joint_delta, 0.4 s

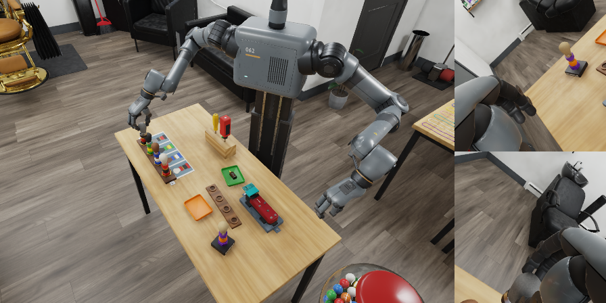R joints -50 52 16 132 23 -53 55, 341 -490 246, 1 2 -100, 85 -53 0, 29, tips 16 25 123, 26 70 124, 6 71 125, -14 42 56. L joints -12 61 8 120 77 -65 -24, 469 370 289, 0 0 -100, -76 65 0, 58, tips 17 -10 124, 27 -84 125, 6 -85 125, -13 -40 66. Torso joints 833. Base. Camera 1108 282 1064, -66 -29 -69, -42 91 1

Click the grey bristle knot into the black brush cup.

R483391531430413439631485t507545478i498477492m500476489r500500500 L501500498500499501500501t500500500i500500500m500499500r500500499
